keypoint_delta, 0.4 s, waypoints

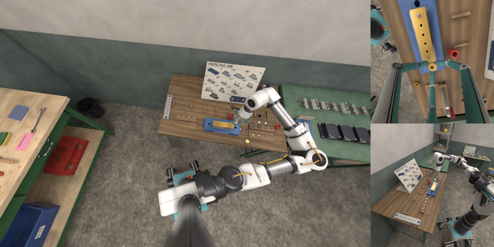R 363 832 346, 1 100 0, 77 -1 64, 22, tips 0 -17 199, 15 9 200, -15 10 199. Base. Camera 939, -1 93 37, 100 1 0

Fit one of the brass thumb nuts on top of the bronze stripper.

R484519492510499510486499492t500505499i492495498m507496498 B500500500
